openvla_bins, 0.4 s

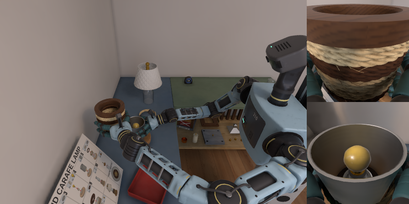R -103 152 1041, -94 33 0, -20 -56 80, 112, tips 18 -68 130, 19 68 130, -19 71 129, -19 -70 129. L -177 84 781, -51 -33 79, 86 -30 42, 112, tips 18 67 130, 19 -69 129, -19 -66 130, -19 66 130. Base. Camera 1559, -1 -82 -57

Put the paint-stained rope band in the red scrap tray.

128 87 99 128 128 128 255 128 128 128 128 128 128 128 126 129 128 128 128 128 128 128 128 128 128 239 128 128 128 128 128 128 128 128 128 128 128 128 128 128 128
